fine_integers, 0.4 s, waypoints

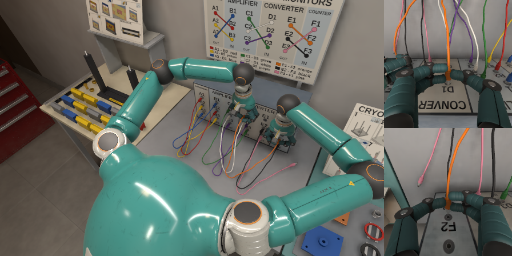R 523 -180 100, 11 1 -99, -3 100 1, 3, tips 0 -11 129, 12 9 130, -12 10 130. L 506 -29 182, 12 -1 -99, 6 100 0, 3, tips 0 12 129, 12 -8 130, -12 -10 130. Base. Camera -115 -275 868, 52 43 -74, 55 -83 -10
52346,-18039,9955,-477,30266,154,342,0,-1116,12864,1152,867,12959,-1151,1005,13017,50649,-2918,18231,957,30193,-97,342,0,1152,12916,1152,-816,12965,-1151,-983,13048,0,0,0

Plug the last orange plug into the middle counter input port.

53603,-17964,9953,-613,30190,14,0,0,134,12036,1151,-130,12412,-1151,-96,12386,50650,-2916,18234,958,30195,-99,0,0,-110,12054,1152,195,12411,-1152,150,12439,0,5,0
